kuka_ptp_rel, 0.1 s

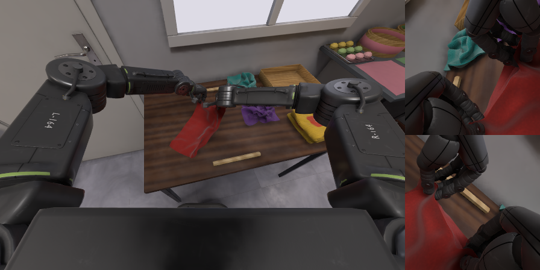R joints 84 28 -107 95 39 -63 84, 593 -79 840, 7 -4 -100, 100 3 7, 0, tips 13 37 103, 17 47 105, 4 46 105, -10 41 102, -23 42 92. L joints 92 17 -120 71 88 -22 16, 637 7 839, 8 -3 -100, -70 71 -8, 0, tips 12 -35 103, 17 -46 105, 3 -45 105, -10 -40 103, -23 -42 92. Torso joints 683. Base. Head 0 58. Camera 124 0 1338, 53 0 -85, 0 -100 0

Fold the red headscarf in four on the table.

R: PTP_REL {A1 0.17, A2 0.05, A3 0.17, A4 1.28, A5 -0.71, A6 -1.06, A7 0.87}
L: PTP_REL {A1 1.02, A2 1.19, A3 -0.66, A4 2.68, A5 -4.46, A6 0.92, A7 4.72}
